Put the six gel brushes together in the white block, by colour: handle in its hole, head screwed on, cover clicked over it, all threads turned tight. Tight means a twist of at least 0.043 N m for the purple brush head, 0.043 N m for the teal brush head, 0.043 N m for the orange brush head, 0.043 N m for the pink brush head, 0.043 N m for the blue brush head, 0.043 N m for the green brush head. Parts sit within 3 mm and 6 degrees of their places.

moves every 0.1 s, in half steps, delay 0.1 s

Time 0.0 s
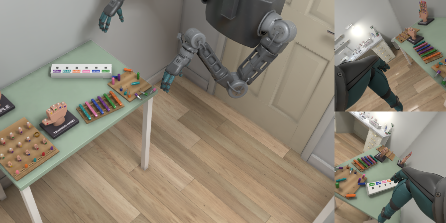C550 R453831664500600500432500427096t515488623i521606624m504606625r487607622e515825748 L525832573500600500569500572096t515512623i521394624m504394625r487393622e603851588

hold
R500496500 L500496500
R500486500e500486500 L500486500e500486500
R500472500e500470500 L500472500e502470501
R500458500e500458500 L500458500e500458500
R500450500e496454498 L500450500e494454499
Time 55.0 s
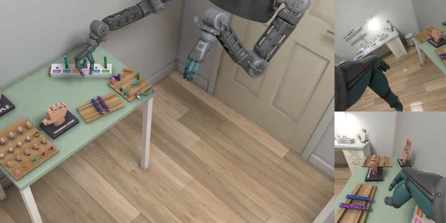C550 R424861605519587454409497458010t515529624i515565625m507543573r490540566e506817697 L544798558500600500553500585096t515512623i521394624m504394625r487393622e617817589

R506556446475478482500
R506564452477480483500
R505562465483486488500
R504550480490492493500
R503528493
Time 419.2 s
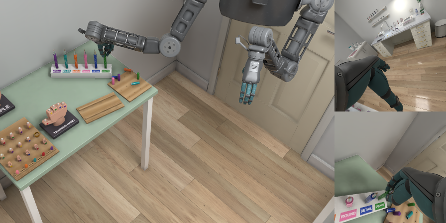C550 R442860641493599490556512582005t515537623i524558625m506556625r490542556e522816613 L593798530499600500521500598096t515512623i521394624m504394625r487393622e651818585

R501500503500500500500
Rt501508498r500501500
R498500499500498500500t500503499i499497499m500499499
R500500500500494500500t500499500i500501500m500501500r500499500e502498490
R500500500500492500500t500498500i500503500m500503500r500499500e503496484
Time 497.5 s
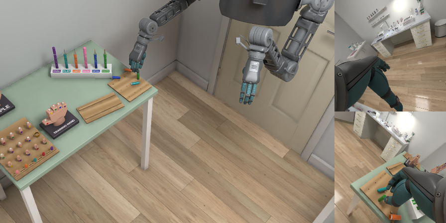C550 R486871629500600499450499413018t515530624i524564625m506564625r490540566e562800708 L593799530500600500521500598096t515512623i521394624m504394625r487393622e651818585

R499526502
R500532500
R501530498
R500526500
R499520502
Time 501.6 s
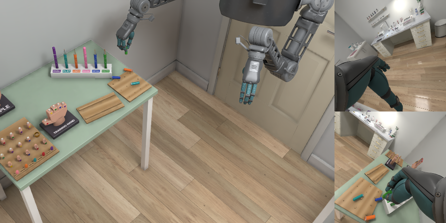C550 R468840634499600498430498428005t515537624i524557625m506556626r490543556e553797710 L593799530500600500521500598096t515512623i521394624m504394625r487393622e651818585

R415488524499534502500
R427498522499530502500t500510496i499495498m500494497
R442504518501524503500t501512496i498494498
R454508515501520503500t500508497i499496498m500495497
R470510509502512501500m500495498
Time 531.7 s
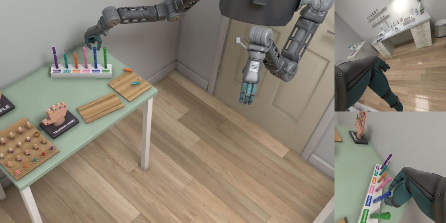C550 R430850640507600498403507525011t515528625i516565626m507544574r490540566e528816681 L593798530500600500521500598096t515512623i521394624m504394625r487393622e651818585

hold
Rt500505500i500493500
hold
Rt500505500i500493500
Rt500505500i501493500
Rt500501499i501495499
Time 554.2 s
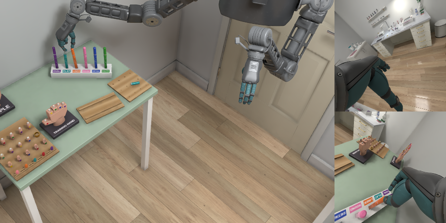C550 R399846635506600504426508433010t518529624i515565625m506544574r490540566e501808659 L593799530499600500521500598096t515512623i521394624m504394625r487393622e651818585

Rt494502500
R514534502t494502500
R514524502t494502500
R514514504499498502500
R510502502498498504500t496502500
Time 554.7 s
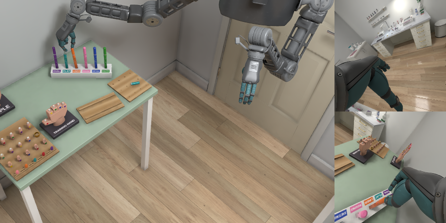C550 R400846635507600505426508433011t514529624i515565625m506544574r490540566e501808659 L593799530500600500521500598096t515512623i521394624m504394625r487393622e651818585

R508494501
R507490503
R509492508t500501500
R519498517500500500500t504499500
R521510518
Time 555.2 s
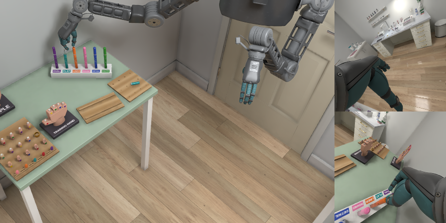C550 R402844636505600504426506433009t511531624i515565625m506544574r490540566e503810660 L593798530500600500521500598096t515512623i521394624m504394625r487393622e651818585

R515522511
R503526503
R500522500t501499500
R500514500502500501500
hold
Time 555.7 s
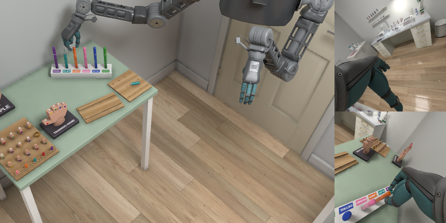C550 R405849638505600504426507433010t515529625i515565625m506544574r490540566e506812661 L593798530500600500521500598096t515512623i521394624m504394625r487393622e651817585

hold
hold
Rt500506500i500496500
R500502500
Ri500495500
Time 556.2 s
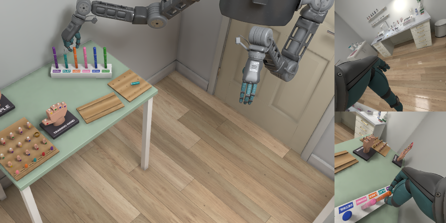C550 R405849638505600505426507433008t515531625i515563625m506544574r490540566e506812661 L593798530500600500521500598096t515512623i521394624m504394625r487393622e651817585

Rt500505500i501495500
Rt500505500i501495500
Rt500502499i500498499
Rt500506498i500494498m500500499r500500499
Rt501510496i501490496m500500497r500500497
R500498500t501512496i502489496
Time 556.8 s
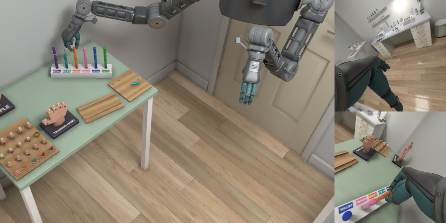C550 R405850638505600505426507433002t515535625i516560625m506544574r490540566e506812661 L593799530500600500521500598096t515512623i521394624m504394625r487393622e651818585

R500490500t501512496i502489496m500500497r500500497
R500484500m500500497r500500497e496500494
R500482500m500500497
R498486499m500500497r500500497
hold
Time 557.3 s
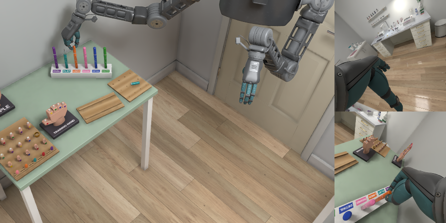C550 R405847638505600505426507433001t515536624i516559625m506544570r490540561e506812661 L593799530500600500521500598096t515512623i521394624m504394625r487393622e651818585

Rm500500497r500501497
hold
hold
R502510501m500500497r500501498
R502518501
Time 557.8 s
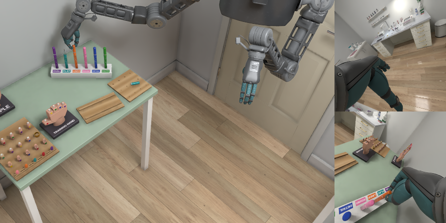C550 R404846638505600505426507433001t515536624i516559625m506544566r490541558e506812661 L593799530500600500521500598096t515512623i521394624m504394625r487393622e651818585

R502520501
R498514499
hold
R500502500
hold
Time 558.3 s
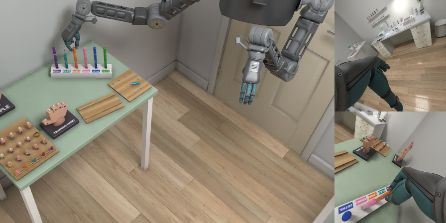C550 R405850638505600505426507433001t515536624i516559625m507544564r490542556e506812660 L593799530500600500521500598096t515512623i521394624m504394625r487393622e651818585

hold
R500500500500502500500t501509498i501492498m500501499r500501500
Rt500503499i500497499m500500499
R500498500t500499500i500501500m500499500r500499500
R500496500500498500500t500497500i500503500m500499501r500499500
R500490500t500496500i500504500
R500482500
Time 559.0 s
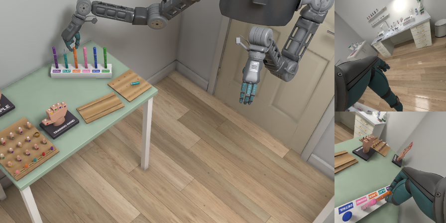C550 R405849638505600505426507433003t515534624i516561625m507544563r490542556e506812660 L593799530500600500521500598096t515512623i521394624m504394625r487393622e651818585

R500474500t500496500m500500502r500500502
R498472499m500500504r500499505
R498482499r500499506
R500494500i499501500m500500507r500499506
Rr500499505
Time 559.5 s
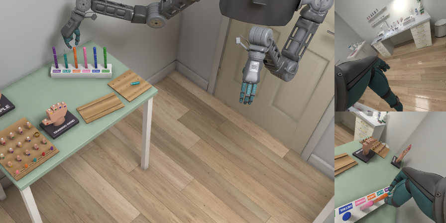C550 R404844638505600505426507433009t515529624i516564625m507544567r490541560e505811661 L593799530500600500521500598096t515512623i521394624m504394625r487393622e651818585

Rm500500505
Rr500500502
Rm500500502e498492523
R500500500e497484547
Re496476559
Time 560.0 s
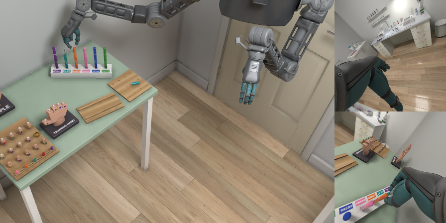C550 R405844638505600505426507433010t515529624i515565625m507543573r490540566e505811663 L593798530500600500521500598096t515512623i521394624m504394625r487393622e651818585

R499500502e497474557
Re495468557
Re494466554
R499498502e491462551
Re491460546
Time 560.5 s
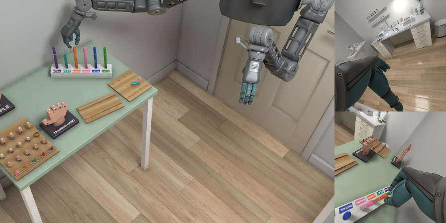C550 R405844638505600505426507433010t515529624i515565625m507543574r490540566e504804677 L593799530500600500521500598096t515512623i521394624m504394625r487393622e651818585

Re490456544
Re490456537
hold
hold
hold
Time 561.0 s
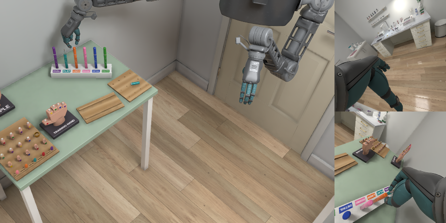C550 R404844638505600505427507433010t515529624i515565625m507543574r490540566e502794687 L593799531500600500521500598096t515512623i521394624m504394625r487393622e651817585

hold
hold
R521490496503492503500
R545482491506484507500
R570480485508474512500
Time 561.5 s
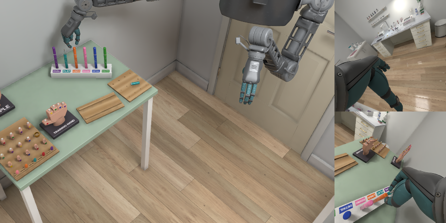C550 R406843638504600506428507431010t515529624i515565625m507543574r490540566e503794688 L593799530500600500521500598096t515512623i521394624m504394625r487393622e651818585

R585484481509468515500e554504550
R595490478511466516500
R596494481508466517500
R597500479506464516500
R597504479506464516500e578526521
